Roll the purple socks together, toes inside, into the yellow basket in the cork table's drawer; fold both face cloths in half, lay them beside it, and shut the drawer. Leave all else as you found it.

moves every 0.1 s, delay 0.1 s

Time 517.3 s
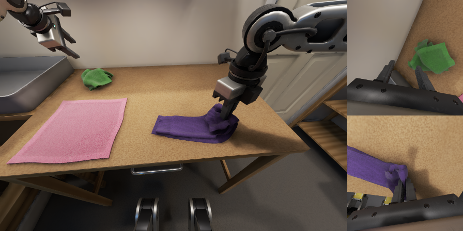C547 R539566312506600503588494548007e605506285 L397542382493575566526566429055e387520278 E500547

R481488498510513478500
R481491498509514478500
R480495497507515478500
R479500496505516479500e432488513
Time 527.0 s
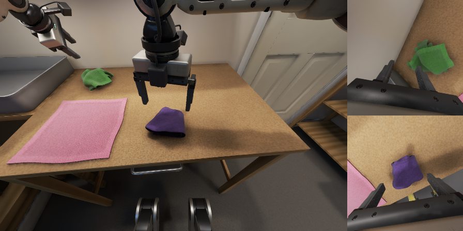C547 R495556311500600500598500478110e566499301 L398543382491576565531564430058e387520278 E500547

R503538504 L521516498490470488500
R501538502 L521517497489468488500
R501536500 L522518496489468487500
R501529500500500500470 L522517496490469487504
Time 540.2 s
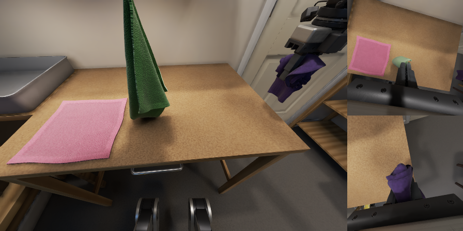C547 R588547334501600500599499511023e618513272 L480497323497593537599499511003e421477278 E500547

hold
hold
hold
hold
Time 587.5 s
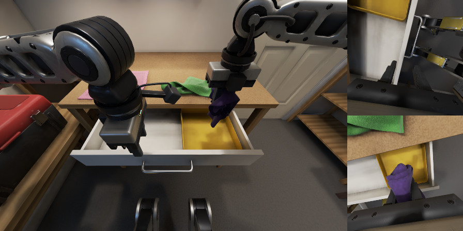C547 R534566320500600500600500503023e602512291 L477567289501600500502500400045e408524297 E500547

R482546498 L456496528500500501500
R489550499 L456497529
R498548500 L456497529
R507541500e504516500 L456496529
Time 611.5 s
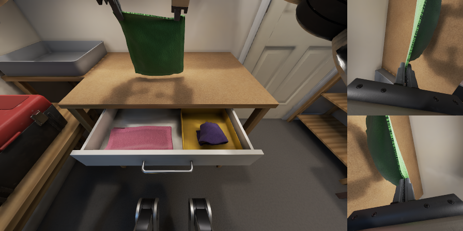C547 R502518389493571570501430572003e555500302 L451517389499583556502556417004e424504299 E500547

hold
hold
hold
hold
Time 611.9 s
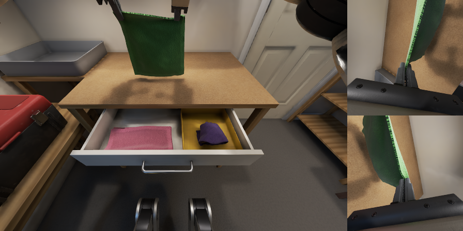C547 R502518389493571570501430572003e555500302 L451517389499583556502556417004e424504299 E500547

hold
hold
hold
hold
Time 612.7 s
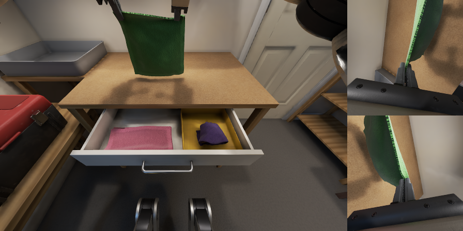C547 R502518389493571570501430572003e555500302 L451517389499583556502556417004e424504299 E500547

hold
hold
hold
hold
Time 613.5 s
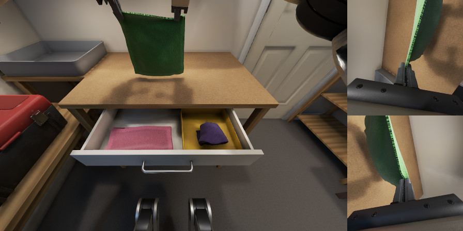C547 R502518389493571570501430572003e555500302 L451517389499583556502556417004e424504299 E500547

hold
hold
hold
hold
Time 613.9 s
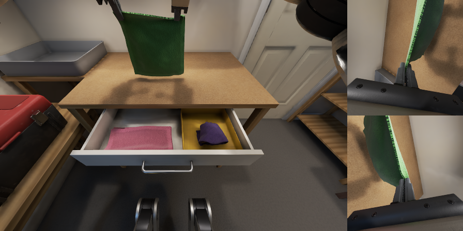C547 R502518389493571570501430572003e555500302 L451517389499583556502556417004e424504299 E500547

hold
hold
hold
hold
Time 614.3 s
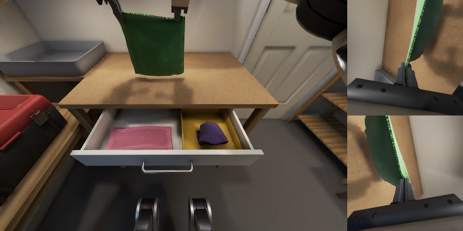C547 R502518389493571570501430572003e555500302 L451517389499583556502556417004e424504299 E500547

hold
hold
hold
hold
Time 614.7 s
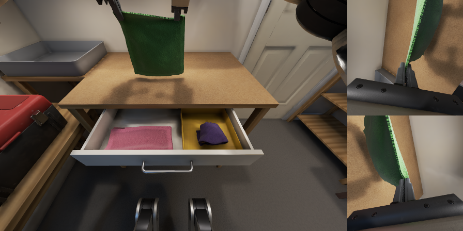C547 R502518389493571570501430572003e555500302 L451517389499583556502556417004e424504299 E500547

hold
hold
hold
R501501499499500500500 L500502498499500500500
R501508490493500499500 L499511490495500500500
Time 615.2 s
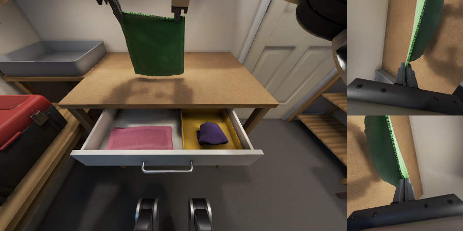C547 R502518389493571570501430572003e555500302 L451517389499583556502556417004e424504299 E500547

R502517481486501498500 L499522481491500500500
R501524475483501497500 L498528475490500500500
R502527473483500497500 L499530473489500500500
R502530471485500498500 L499531471489499500500
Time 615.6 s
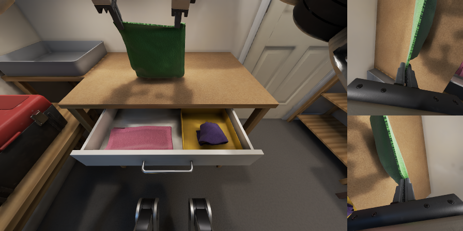C547 R503525381495584555499445584003e555501303 L451527380499589546502546411004e418508298 E500547

R502533470486501498500 L499533470490499500500
R501535469486501498500 L499534469491500500500e479513494
R501535469486500498500 L499534468490500500500e481511493
R502535469487500499500 L500533469490500500500
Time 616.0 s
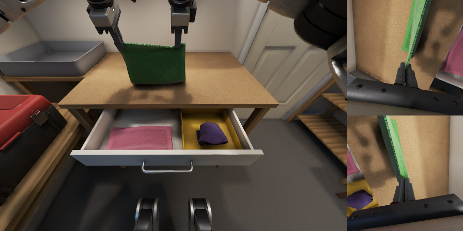C547 R503537370497592539498461592003e559504304 L451539369499594534502534406004e411513296 E500547

R502533469487501499500 L499532469490500500500
R501530467488501499500 L499528468490500500500
R501526465489500499500 L499524466491500500500
R502522463491500499500 L500521465492500500500
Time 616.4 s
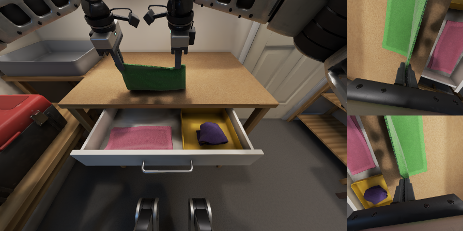C547 R503551356499598522498478597003e564509305 L452552356500598521502521402004e404518294 E500547

R501520462492500499500 L500519465492499500500
R501519462492500499500 L499518465492499500500
R501519463491500500500 L499517465492500500500
R501519463491501500500 L500517465491500500500e488506491
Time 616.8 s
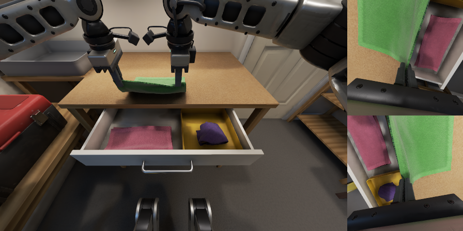C547 R504559341500599511497489599003e569513306 L452560341500599511502511401004e398523290 E500547

R501517465492501499500 L500515467492500500500e490504492
R501511477 L499510479495500500500e493502494
R501505491498500500500 L499504492
hold
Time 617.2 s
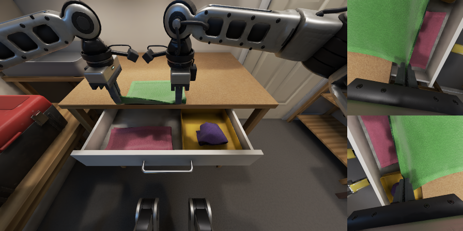C547 R504566327500600501498499600003e573517306 L452567329500600501502501400004e394525287 E500547

hold
hold
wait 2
R500498503 L499498503
R500490517 L499490515
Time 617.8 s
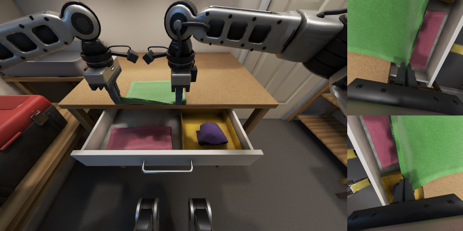C547 R504566327500600500498500600003e573517306 L452567328500600500502500400004e394525287 E500547

R499482531500499499500 L498481527500499500500
R498479539 L498479534
R498481541501499500500 L497482536500498501500
R498488543502499500500 L497488537
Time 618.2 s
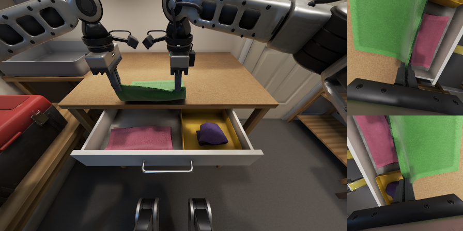C547 R503559340500600500497500600003e568515306 L451560339500600500503500400004e399523291 E500547

R498496545503498501500 L498495538500499500500
R498503544504498501500 L498502538500499500500
R499508542506499502500 L498508536501499500500
R499513540510500503500 L498513534
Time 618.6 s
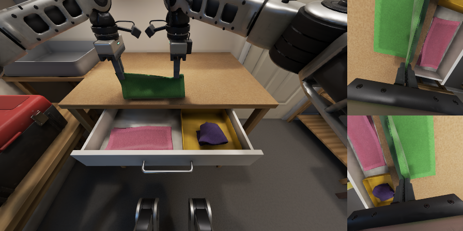C547 R502558357498600503494497600003e557514307 L451558354500600499505499400004e409521297 E500547

R499517539514500504500 L497517532502499501500
R499520536516499505500 L498519530
R499520531515499505500 L498520526502500500500
R499520525511500504500 L498521521503500500500
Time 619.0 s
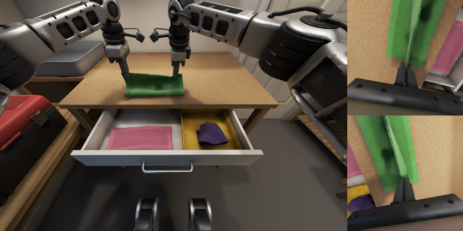C547 R501566372492597521494478597003e554519308 L450565367500600501506501400004e418523302 E500547

R499520520507500502500 L498521517504500500500
R500520516505500501500 L498521513504500500500
R500519513504500501527 L499519510504500500526e501504501
R501512508503500501500e499505501 L499512506e500502501
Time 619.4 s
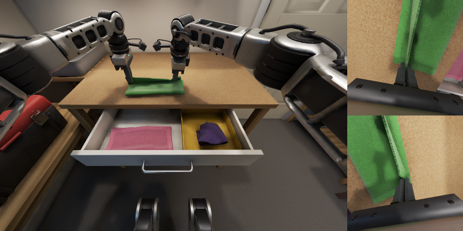C547 R501574380488595530495469595008e554524309 L449574373501600505506505400004e423527304 E500547

R500504503
hold
hold
hold
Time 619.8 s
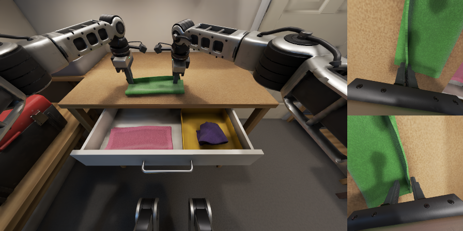C547 R501576381488594532496468595030e554525309 L449576374500600507506507400012e422527304 E500547

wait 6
R499500500
hold
hold
hold
R500484499501500500500 L501483499501500500500
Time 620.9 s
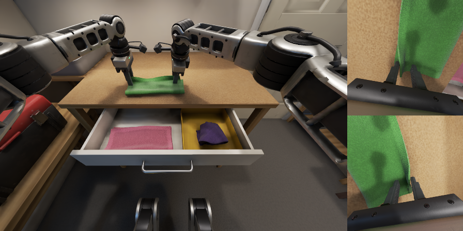C547 R501576381488594532496468594030e554525309 L449576374500600507506507400030e422527304 E500547

R501469494500500500507 L502469495501500500507
R505469477493500497500 L505469481499500500500
R509482461484501494509 L509481467496500500508
R511491447478500492500 L511490456495500500500
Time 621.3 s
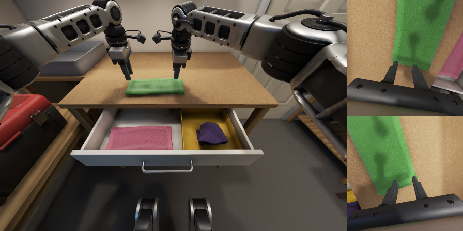C547 R502565375490596526495474596045e556519308 L451566369500600506506506400045e420523303 E500547

R513495444477500492500 L512495453494500500500e476498489
R509497462484500494500 L508499468
hold
hold
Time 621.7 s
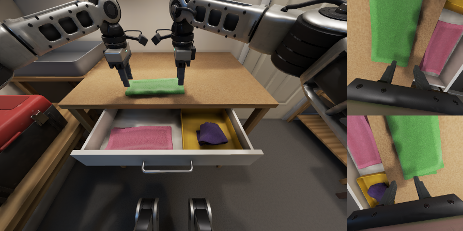C547 R506563357500600501494499600045e559516308 L455564354500600501506501400045e411523298 E500547

R500501500 L500500500499500500500
hold
R500503500500500500507 L500502500
R499515503500499500500 L499515500500499500500
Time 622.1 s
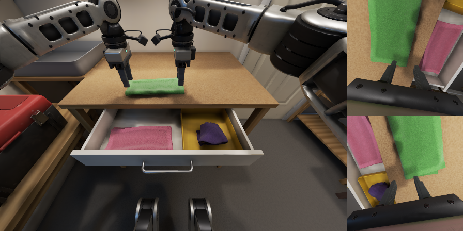C547 R506564357500600500494500600045e558516307 L455564354500600500506500400045e411523298 E500547

R498527507500498500505 L498527500500498500497
R498530508 L497531500500498500500
R498526506500499500500 L498526500500498500500
R499520503 L499521500
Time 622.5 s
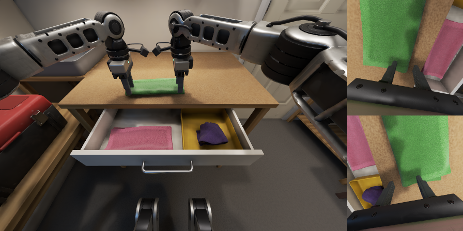C547 R506574359500600500492500600058e557521308 L454574354500600500508500400042e409527298 E500547

R500516501 L499516500
R501509500 L499509500
R501505500500500500460 L499506500500500500460
R501505499499500500460 L499506500499500500460
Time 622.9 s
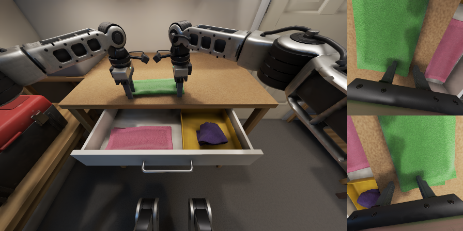C547 R505579360500600501491499600056e556524309 L454578354500600501509501400042e409530298 E500547

R500504495499500500460 L499506500499500500460
R501505495
R501505496
hold
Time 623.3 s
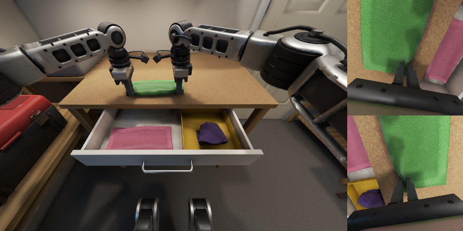C547 R505578359499600501491498600010e558524309 L454578355500600502509502400009e408530298 E500547

R501505498498500499500
hold
hold
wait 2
R498491491500501499500 L497492493499501501500
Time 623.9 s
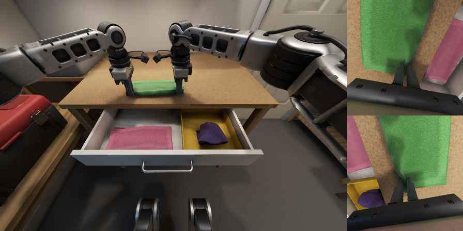C547 R505578359499600501491499600010e558524309 L454578355500600502509502400009e408530298 E500547

R496477484501501499500 L494478488500502501500
R493467481503502500500 L492467486502502500500e487482491
R493465481503502500500 L492464486503502500500
R492466479502502500500 L491466484503501500500
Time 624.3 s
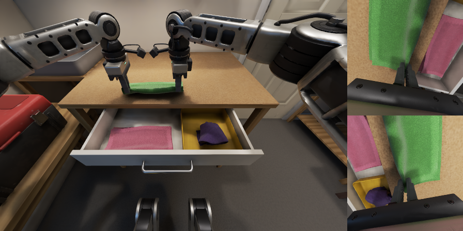C547 R504570353500600504493496600009e561519308 L452570351500600503507503400006e405526295 E500547

R489467477502502500500 L489468481502501500500
R485473471499502500500 L485473474499502500500
R482482465496502500500 L483482468496503500500
R483498467495502500500 L483497469495502500500
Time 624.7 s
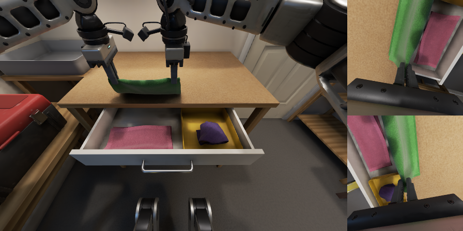C547 R499556343500600505496495600009e562511306 L447556342500600506504506400006e398520289 E500547

R486514473496501500500 L486513473496501500500
R491533482 L491532482497501500500
R495544489 L495545489e487517489
R498547491 L498547490e490514490
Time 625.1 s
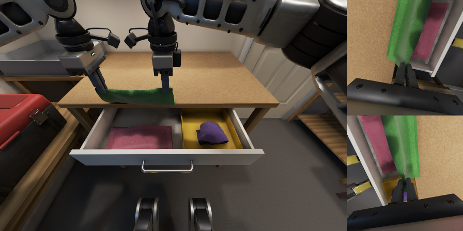C547 R493561331500600501497500600009e561513307 L441561331500600501502501400006e390523283 E500547

R499542488 L499542488e490514490
R500534484498500500500 L499534485499500500500
R500526481497500500500 L500526481497500500500
R501526476495500500500 L500525475495500500500
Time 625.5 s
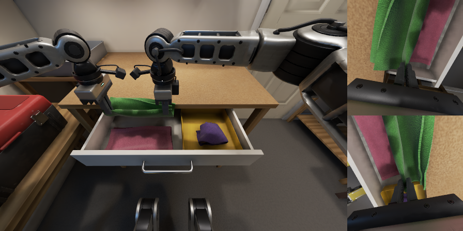C547 R493580326500600499498501600009e562522308 L441580325500600499502499400006e387531278 E500547

R501525473493500500500 L500525472493500500500
R500525471492500500500 L500525471492500500500
R500524471492500500500 L501525471492500500500
R501523473493500500500 L500523473493500500500
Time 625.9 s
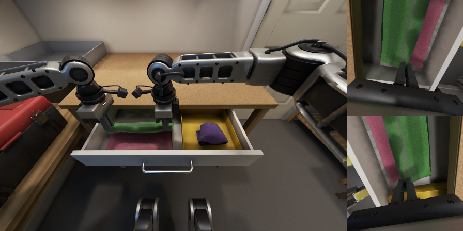C547 R493590315500600490497510599009e564529309 L441591314500600490502490400006e384535275 E500547

R501520477494500500500 L500520477493500500500
R500518482495500500500 L500517482494500500500
R500515486496500500516 L500515486496500500520
R500509492 L500509492
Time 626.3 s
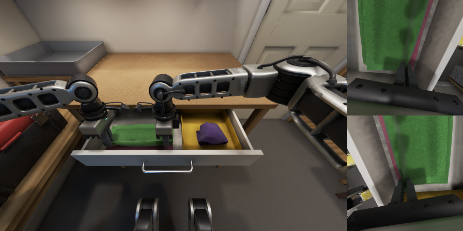C547 R493599305501598481498519598009e564535308 L441599304500598481502481402006e383539272 E500547

R500503497499500500500
hold
L500500500
hold
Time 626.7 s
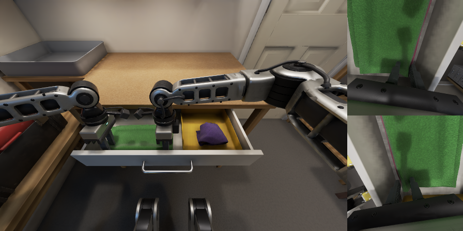C547 R493602303501598479498521598025e564537308 L441602302500598479502479402026e383539272 E500547

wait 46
R500483506502500500500 L500484505502500500500
R499466510504500500500 L500468511503500500500
R498459507506500500500 L499459513504500500500e498482501
R497462499507500500503 L497458512505500500500
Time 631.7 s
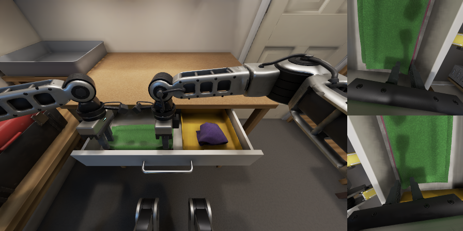C547 R493595305500598482498518598025e564532309 L441595304500598482502482402026e382537272 E500547

R496465485512500500500 L494455510507500500500
R495470471516500500500 L492453509508500500500
R494478462518500500500 L490451508509500500500
R495488461518500500500e478470496 L489453507509500500500
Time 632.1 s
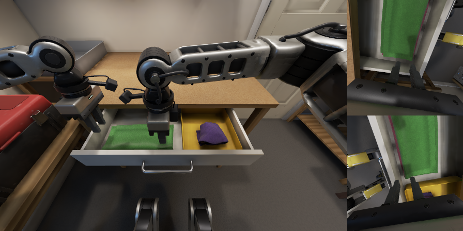C547 R492579299500600499497501600028e563521308 L439575309500600492502492400026e381530271 E500547

R497507462517500500500 L493470504
R499526466515500500500
R500534474513500501500 L500500501500500500500
R500533482511500501500 L500501500
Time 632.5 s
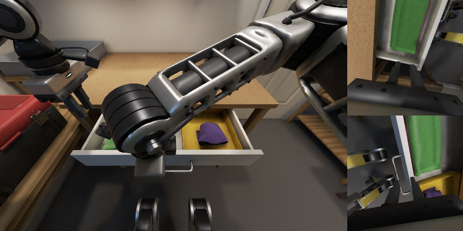C547 R490581283500597524497476597028e551513306 L436562311500600500502500400026e380526268 E500547

R500532491
R500532500502501500500
R500530506
R500526508500500500500
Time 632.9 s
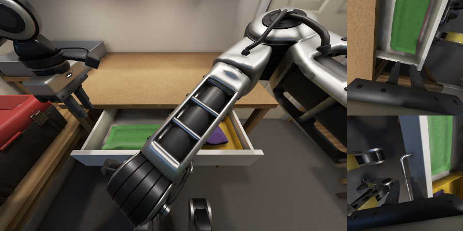C547 R490595279499594534498466594028e540518306 L436563311500600500502500400026e380526268 E500547

R500516506
hold
hold
R500499500500500500472
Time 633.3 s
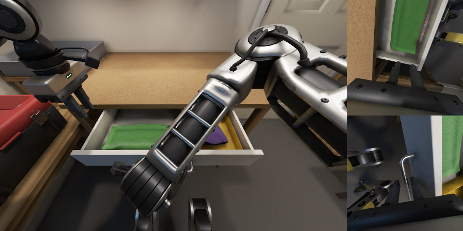C547 R490603281499594534498466594028e540522306 L436563311500600500502500400026e380526268 E500547

hold
hold
hold
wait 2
R500501511505500500500
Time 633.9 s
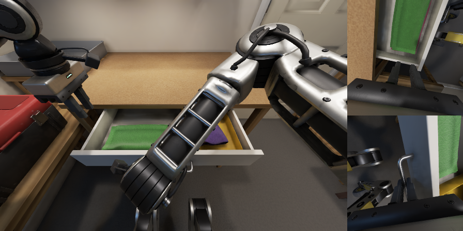C547 R490602282499594535498465594010e540522306 L436563311500600500502500400026e380526268 E500547

R500501526512500500500
R500500544518500500500
R500500551519500500500
R499499550520500500500
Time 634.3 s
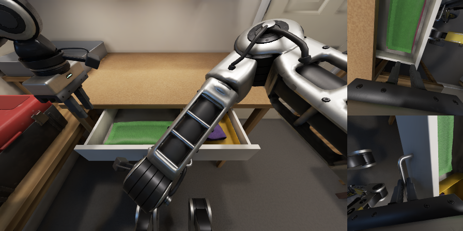C547 R490602290499588547498453588010e539520306 L436563311500600500502500400026e380526269 E500547

R499499548520500500500
R499498549520500500500e498506500
R499498551520500500500e502510502
R499497554520500500500
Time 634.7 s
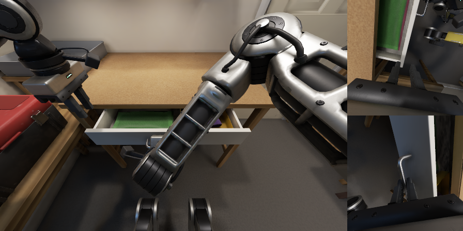C547 R490602307498573568498432573010e538520306 L436562311500600500502500400026e380526269 E500547

R499497556520500500500
R498497556519500500500
R498496553517500500500e503513502
R498497545512500500500e507514503
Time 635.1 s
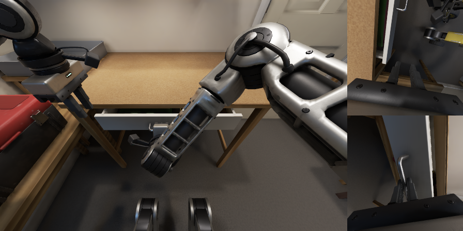C547 R490601327498553585499415553010e537522306 L436562311500600500502500400026e380526269 E500547

R498497535508499500500
R498498522
hold
R498498507
